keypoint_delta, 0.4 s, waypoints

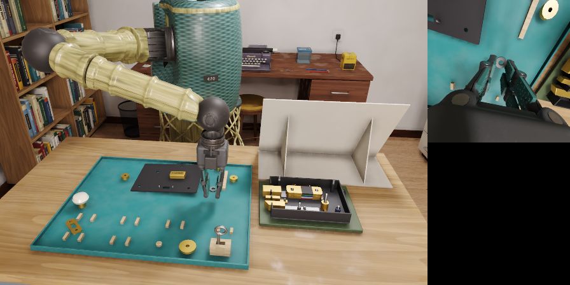R -6 581 802, -1 100 0, 99 1 -12, 20. Base. Camera 641, 0 48 88, 100 0 0

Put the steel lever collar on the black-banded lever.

R651480498520501496482500501 B500500500
